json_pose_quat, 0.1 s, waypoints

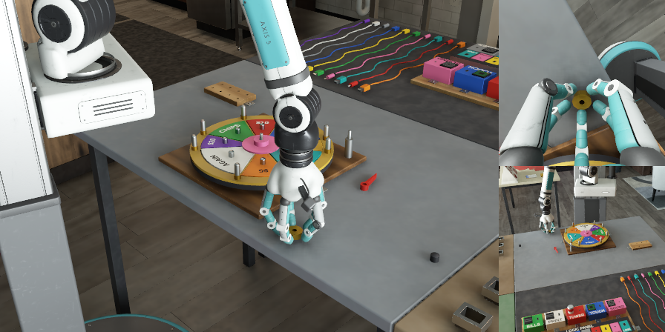R 359 -300 19, -1 0 -100, -35 94 0, 39, tips 0 -27 147, 26 -8 147, 16 22 147, -16 22 147, -26 -9 147. Base. Camera -118 -1170 725, 35 79 -50, 91 -42 -2
{"arm": {"position": [0.359, -0.300, 0.019], "rotation": [0.003, 0.180, -0.984, -0.001], "gripper": 0.039, "thumb": [0.000, -0.027, 0.147], "index": [0.026, -0.008, 0.147], "middle": [0.016, 0.022, 0.147], "ring": [-0.016, 0.022, 0.147], "little": [-0.026, -0.009, 0.147]}, "base": [0.000, 0.000, 0.000]}

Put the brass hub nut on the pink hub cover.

{"arm": {"position": [0.358, -0.299, 0.015], "rotation": [0.002, 0.180, -0.984, -0.001], "gripper": 0.025, "thumb": [0.000, -0.020, 0.147], "index": [0.017, -0.006, 0.147], "middle": [0.012, 0.016, 0.146], "ring": [-0.011, 0.015, 0.146], "little": [-0.019, -0.006, 0.146]}}
